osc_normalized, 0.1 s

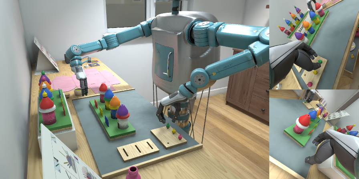R 588 -78 86, 0 0 -100, 0 100 0, 60, tips 15 9 124, 21 84 126, 4 84 125. L 312 353 67, 0 0 -100, -87 50 0, 25, tips 15 -27 125, 21 -67 126, 4 -67 126. Base. Camera 753 1012 520, -37 -85 -37, -92 40 -1

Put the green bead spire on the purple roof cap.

[0.000, 0.000, 0.000, 0.000, 0.000, 0.000, -0.25, 0.000, 0.000, 0.000, 0.000, 0.000, 0.000, 0.000, 0.000, 0.000, -0.002, -0.001, -0.051, 0.000, 0.000, 0.000, 0.48, 0.000, 0.000, 0.000, 0.000, 0.000, 0.000, 0.000, 0.000, 0.000, 0.000, 0.000, 0.000]
